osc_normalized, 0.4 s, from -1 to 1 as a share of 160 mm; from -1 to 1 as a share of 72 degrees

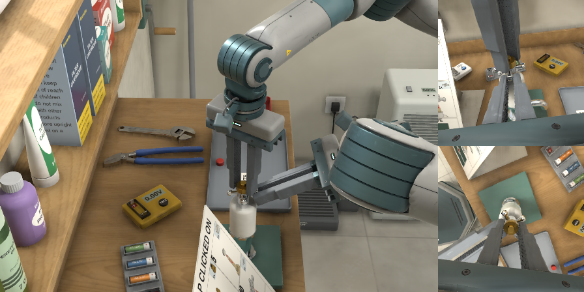R 676 61 1046, 0 0 -100, 92 -38 0, 25. L 645 53 1018, 88 21 -42, 24 -97 0, 10. Base. Camera 554 853 1775, 16 -76 -62, -98 -20 -1

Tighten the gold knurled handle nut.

[-0.005, -0.001, -0.006, -0.001, 0.001, -0.001, 0.38, 0.000, 0.000, 0.000, 0.000, 0.000, 0.000, 1.00, 0.000, 0.000, 0.000]
